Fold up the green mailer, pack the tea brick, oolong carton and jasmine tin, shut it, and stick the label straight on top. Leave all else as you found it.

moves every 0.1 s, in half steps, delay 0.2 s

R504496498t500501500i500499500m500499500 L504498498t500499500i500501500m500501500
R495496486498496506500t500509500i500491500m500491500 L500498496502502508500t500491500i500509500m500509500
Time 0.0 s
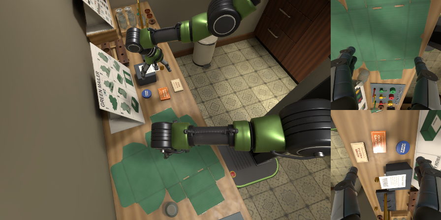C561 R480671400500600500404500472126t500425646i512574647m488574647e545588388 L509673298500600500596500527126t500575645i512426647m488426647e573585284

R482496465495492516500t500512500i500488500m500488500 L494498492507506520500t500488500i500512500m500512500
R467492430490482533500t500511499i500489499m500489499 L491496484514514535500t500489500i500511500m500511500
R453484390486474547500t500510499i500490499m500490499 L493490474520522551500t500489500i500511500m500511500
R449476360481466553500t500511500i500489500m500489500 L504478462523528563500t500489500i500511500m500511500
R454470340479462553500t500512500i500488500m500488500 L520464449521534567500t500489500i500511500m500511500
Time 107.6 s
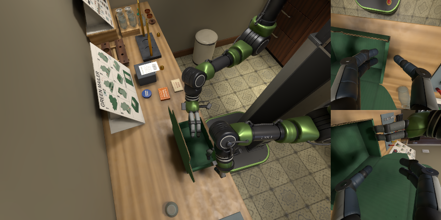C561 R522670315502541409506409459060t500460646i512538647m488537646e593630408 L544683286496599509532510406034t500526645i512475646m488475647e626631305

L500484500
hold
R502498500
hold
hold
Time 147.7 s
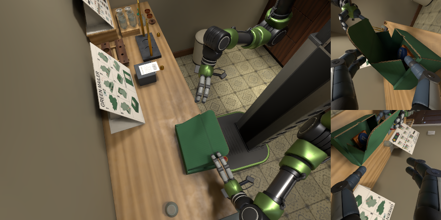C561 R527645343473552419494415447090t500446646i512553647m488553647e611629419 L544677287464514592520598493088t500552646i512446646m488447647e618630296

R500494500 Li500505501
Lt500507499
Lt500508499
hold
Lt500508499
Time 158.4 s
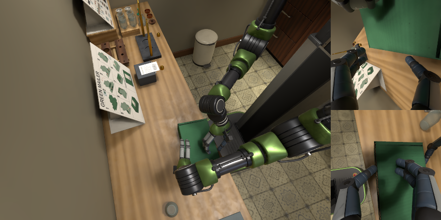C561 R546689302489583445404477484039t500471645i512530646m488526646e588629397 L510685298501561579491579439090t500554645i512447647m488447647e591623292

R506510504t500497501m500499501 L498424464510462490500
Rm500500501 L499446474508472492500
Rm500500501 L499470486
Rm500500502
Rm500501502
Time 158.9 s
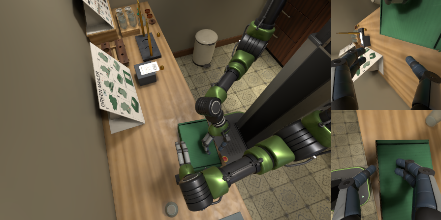C561 R547689302492583445403480484043t500468646i512530646m488527645e587628397 L508671291484557581510582444090t500554645i512447647m488447647e594623290

hold
Rm500502502
R502508502m500503503 L500496502
R502500502m500504503e496488496 L500488502e500490500
R502482502e496472496 L500472502e500472500
R502462502m500505502e496456496 L500454500e500456500
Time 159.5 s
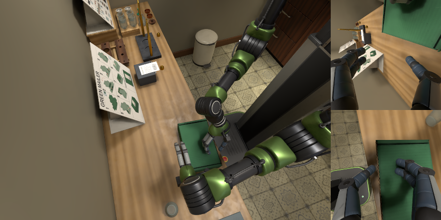C561 R547689302492583445403480484043t500468646i512530646m488527646e587628397 L507670290484556581512583445090t500554645i512447647m488447647e593623290

R500442500e498446498 L502440502e500448500
R502434502m500500499e498444500 L504434502e500444500
R502438502e498444498 L504438504e500444500
R502450502e498444498 L502452502e498444498
Re498460496 L502472502e498460498
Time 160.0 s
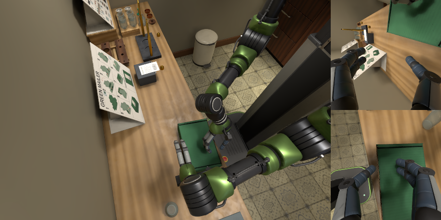C561 R547680302493584446403482484045t500468646i512530646m488531648e587618397 L507659290484556581512583445090t500554645i512447647m488447647e594613290

hold
hold
hold
hold
hold
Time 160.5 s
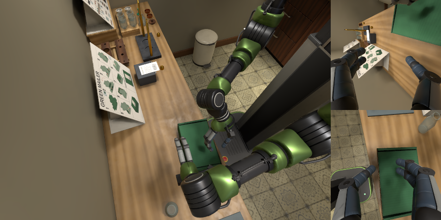C561 R547676302494584446403482484045t500468646i512530646m488530647e587613396 L507655290484556581512583445090t500554645i512447647m488447647e594608290

R493498524500500506500t500505500i500496501m500495500
R478500549501502512500t500512500i500489501m500489500
R458502588503506522500t500507498i500496499m500495498 L504500500502498500500
R442504617504508532500t500503500i500497500m500497500 L512506497504494498500
R433504637504508538500t500503499i500497499m500498499 L531524484510484494500
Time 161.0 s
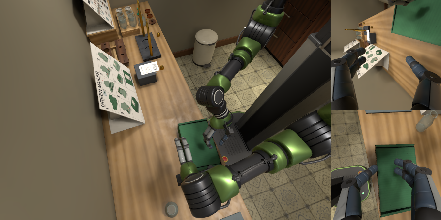C561 R543676308488584446404477485029t500477646i512523647m488523647e589614401 L507655290484556581512583445090t500554645i512447647m488447647e594608290

R427504646504508540500t500511497i500490498m500491498 L553544473515472487500
R427504650506510540500t500502500i500497500m500497500 L570560461521462483500
R427504648506510540500t500503500i500497500m500497500 L578566456521460481500
R425506648506510540500t500509497i500492498m500492498 L566556461519466483500
R425506648506510540500t500501500i500498500m500499500 L549542472513474487500
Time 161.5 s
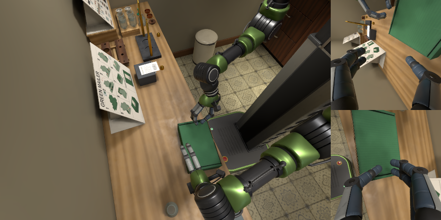C561 R528677337464578450413452489020t500482644i512519646m488519646e602615414 L517664284472549583528586459090t500554645i512447647m488447647e601611290

R427506650506510540500t500495502i500503501m500502501 L525522485
R433506653506510542500i500505502
R444508657506512542500m500503501
R454508658506512542500
R462508660508512540500
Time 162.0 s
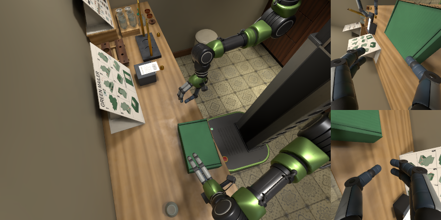C561 R513678368440566455428431492021t500480645i512519647m488518646e615614417 L523669281466545582537587468090t500554645i512447647m488447647e605612289

R466506662508510540500
R468508664508510540500
R468508664506510540500
R468510664506512540500 L502500502
R468510662506512540500
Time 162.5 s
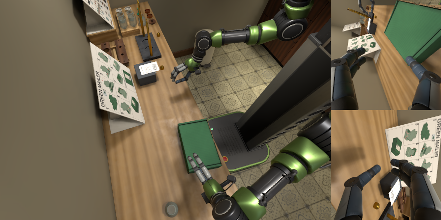C561 R505679401422549461450414493022t500480646i512519647m488519646e621613408 L523669281466546582537587467090t500554645i512447647m488447647e605612289

R466512660506512540500
R465516650504512540500
R461532614500510542500
R462548574496506542500
R464558536494504538500
